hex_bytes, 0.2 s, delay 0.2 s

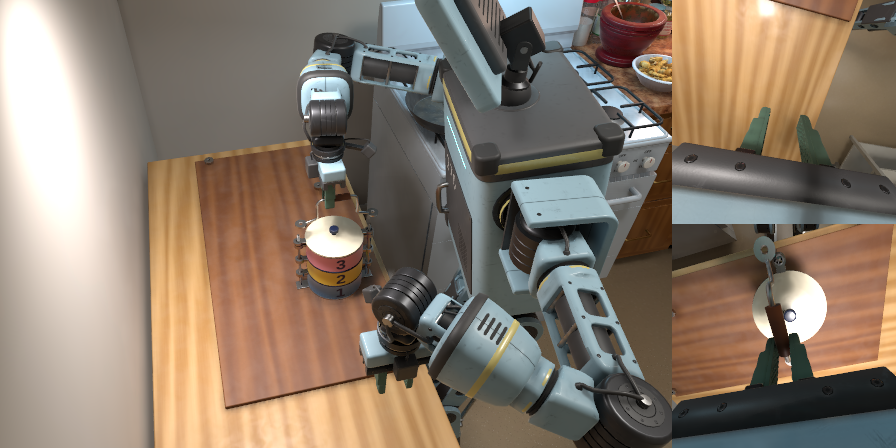R -13 832 950, 0 100 -1, 24 -1 -97, 15. L 98 836 506, 1 100 0, 97 -1 22, 35. Base. Camera 1097, 0 69 72, 100 0 0

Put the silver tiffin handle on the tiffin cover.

7D483683280280281CEF2800800800800800800AF2800800800
